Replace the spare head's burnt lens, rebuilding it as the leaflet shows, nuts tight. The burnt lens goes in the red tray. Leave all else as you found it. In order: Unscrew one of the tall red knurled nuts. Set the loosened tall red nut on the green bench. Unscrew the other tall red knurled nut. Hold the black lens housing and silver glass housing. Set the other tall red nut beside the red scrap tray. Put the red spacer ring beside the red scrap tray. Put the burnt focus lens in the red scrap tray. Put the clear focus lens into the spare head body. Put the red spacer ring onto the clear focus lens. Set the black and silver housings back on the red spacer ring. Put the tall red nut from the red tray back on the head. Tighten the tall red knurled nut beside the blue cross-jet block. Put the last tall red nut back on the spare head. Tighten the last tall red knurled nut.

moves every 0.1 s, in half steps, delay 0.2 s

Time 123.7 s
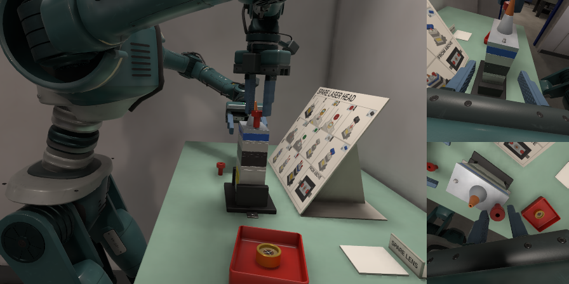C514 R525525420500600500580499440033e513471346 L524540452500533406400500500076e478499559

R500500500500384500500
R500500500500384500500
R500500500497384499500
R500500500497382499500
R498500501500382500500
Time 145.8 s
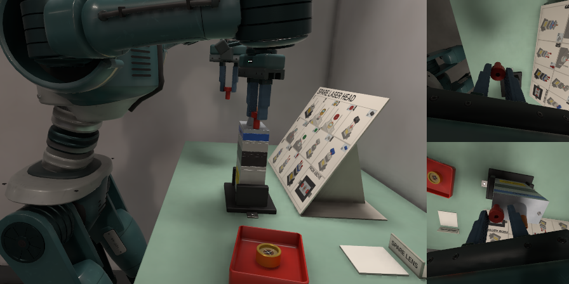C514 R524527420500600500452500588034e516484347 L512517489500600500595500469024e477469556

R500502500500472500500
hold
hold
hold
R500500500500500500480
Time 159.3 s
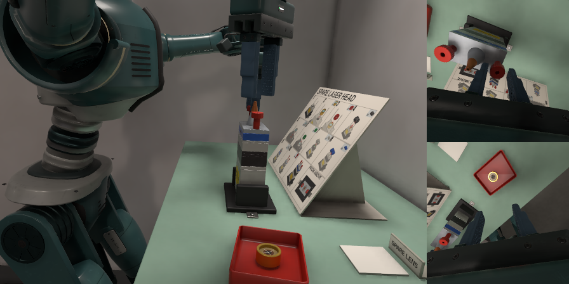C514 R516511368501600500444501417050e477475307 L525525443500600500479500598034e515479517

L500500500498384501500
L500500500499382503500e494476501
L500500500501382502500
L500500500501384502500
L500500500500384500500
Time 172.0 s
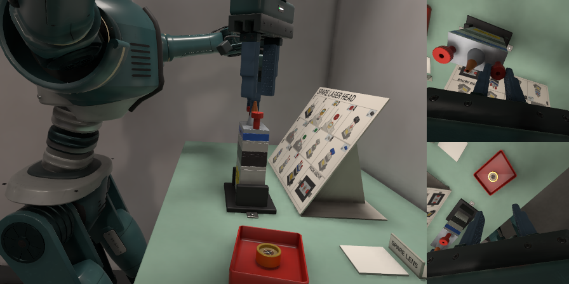C514 R516511368501600500444501417050e477475307 L525526443500600500500500600024e515479517

L500500500499616498500
L500500500500592500500
L500498500500548500500
hold
hold
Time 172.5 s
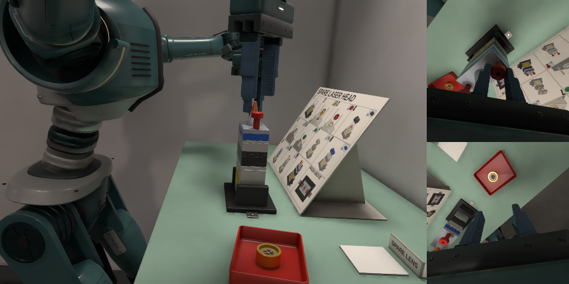C514 R516511368501600500444501417050e477475307 L525526443500600500583500555024e516483516

L500498500500500500515
L500498500500500500509
L500500500
hold
L500502500500492500500
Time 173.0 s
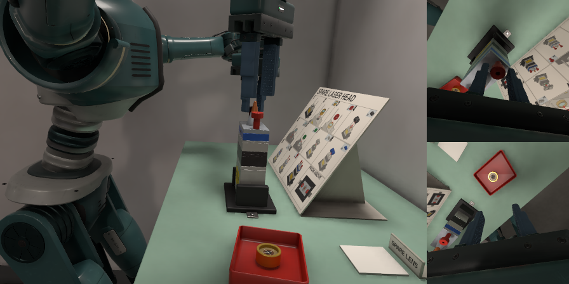C514 R516511368501600500444501417050e477474307 L525526443500600500586500550036e516483516

L500500500500454500500
L500500500500412500500e497486504
L500500500501388502500
L500500500499384503500
L500500500498384501500
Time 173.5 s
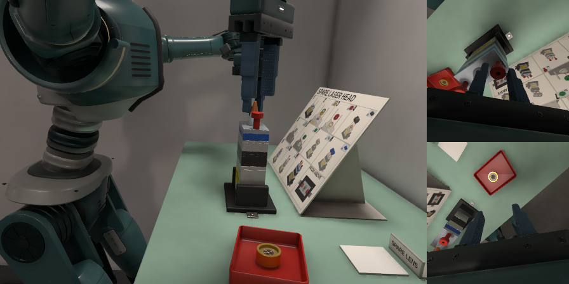C514 R516511368501600500444501417050e477474307 L525526443500600500566500575033e516482516

L501500502500382500500e496484505
L500498500500382500500
L500498500501382502500
L500500500498384501500
L500500500498384501500e495480503
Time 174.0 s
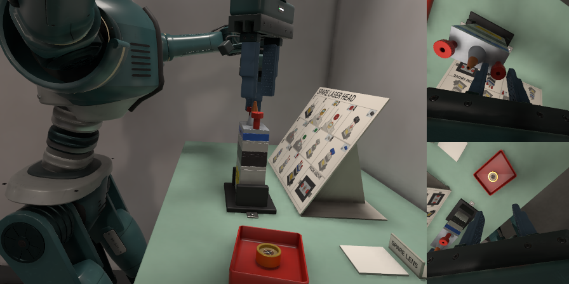C514 R516511368501600500444501417050e477475307 L525526443500600500468500595033e515478517

L500500500500384500500
L500500500501384502500
L500500500499384503500
L500500500498382501500
L500500500500384500500e494478501
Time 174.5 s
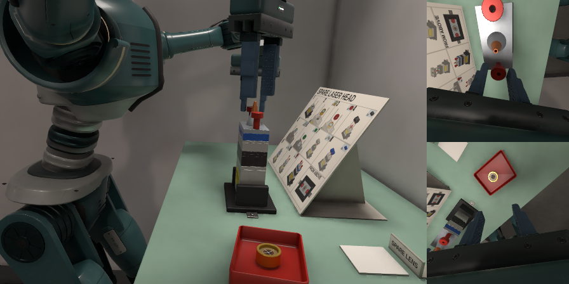C514 R516511368501600500444501417050e477474307 L525526443500600500402500521033e514474517

L500500500500384500500
L500498500500384500500
L500500500499384503500
L500500500499382503500e494478497
L500500500500382500500
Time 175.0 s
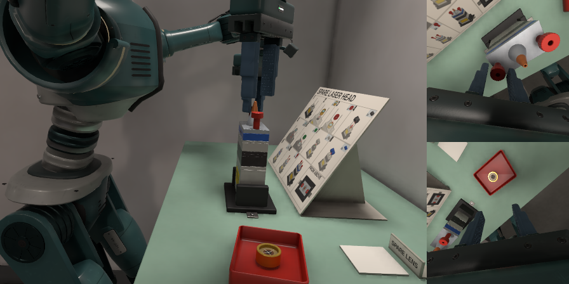C514 R516511368501600500444501417050e477474307 L525526443500600500433500426033e513469517

L500500500500384500500
L499500498501384502500
L500500500499384503500e490472494
L500500500500384500500
L500498500500384500500
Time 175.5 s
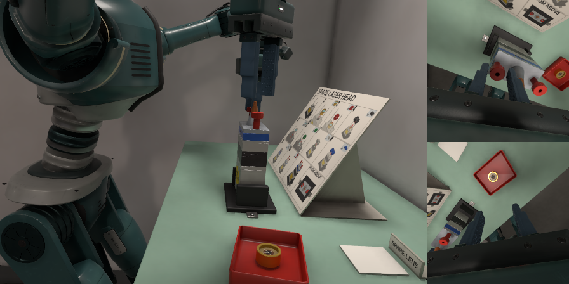C514 R516511368501600500444501417050e477474307 L525526443500600500531500405033e511464516

L499500498500392500500
L500500500500430500500
L500502500500472500500
hold
hold
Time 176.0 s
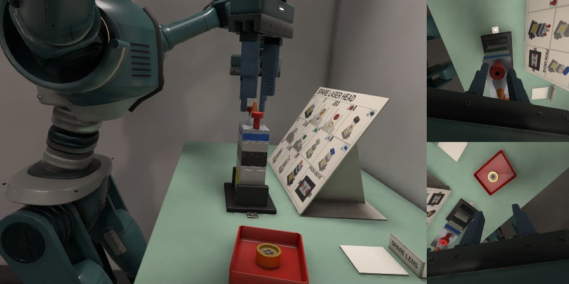C514 R516511368501600500444501417050e477475307 L525526443500600500594500467033e509457515

L500500500500502500481
hold
hold
hold
L502500499500506500500
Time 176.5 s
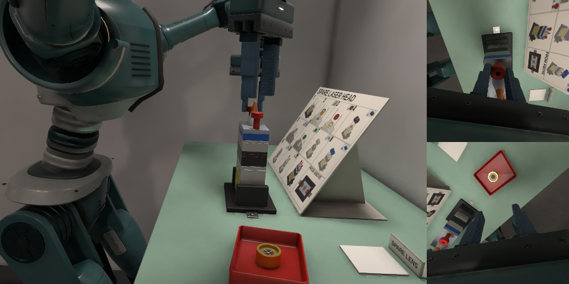C514 R516511368501600500444501417050e477475307 L524526443500600500595500469025e509457515

L502500499500546500500
L502500499500588500500
L503500501500612500500
L503500501500616500500
L504500500499618498500
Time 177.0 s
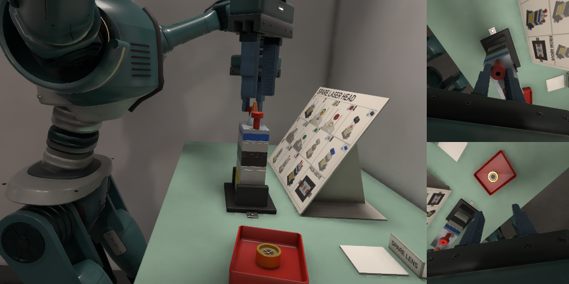C514 R516511368501600500444501417050e477475307 L524526443500600500575500434024e510460515

L504500498499618498500e506518503
L504500498499618498500
L504500498499618498500
L504500498499618498500
L504500498499618498500
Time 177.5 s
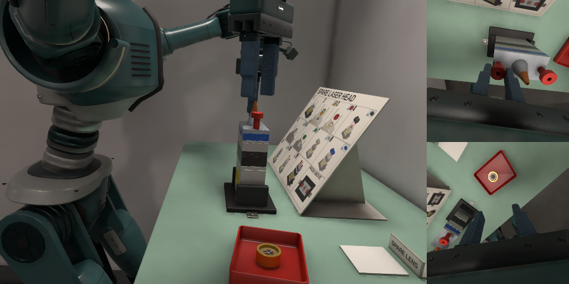C514 R516511368501600500444501417050e477474307 L524526443499600500480500402024e512466516

L504500498498618496500
L503500496498618496500
L503500496499618498500e504516500
L503500496499618498500
L503500496499620498500
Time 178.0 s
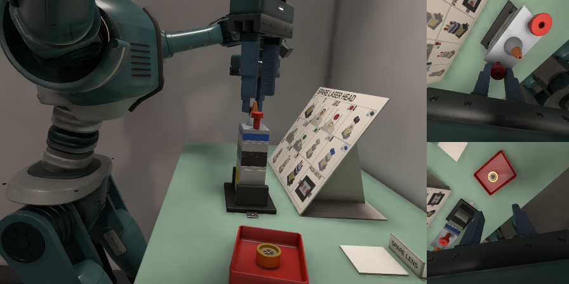C514 R516511368501600500444501417050e477474307 L524526443500600500405500468024e514472517

L503500496499618498500
L501500497499618498500
L501500497499618498500e502508499
L501500497499618498500
L501500497499616498500
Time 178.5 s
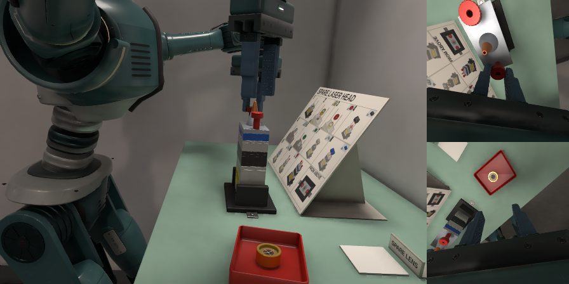C514 R516511368501600500444501417050e477475307 L525526443500600500425499567024e515477517

L501500497499616498500
L499500498499618498500
L499500498499618498500
L499500498499618498500
L500500500499616498500
